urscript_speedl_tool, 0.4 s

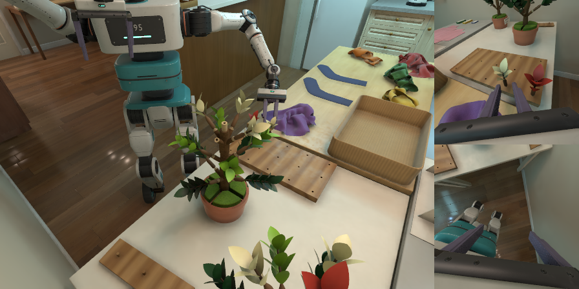R -364 266 784, -18 98 7, -88 -12 -46, 128. L 224 620 862, -12 61 -78, -99 -1 15, 32. Base. Camera 694, -1 65 76, 100 2 0

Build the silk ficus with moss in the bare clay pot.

speedl(in_tool([0.000, 0.000, 0.000, 0.00, 0.00, 0.00]), a=5) # right
rq_move(0) # right
speedl(in_tool([0.001, -0.007, 0.061, 0.02, -0.01, 0.02]), a=5) # left
rq_move(192) # left
set_base([0.000, 0.000, 0.000])
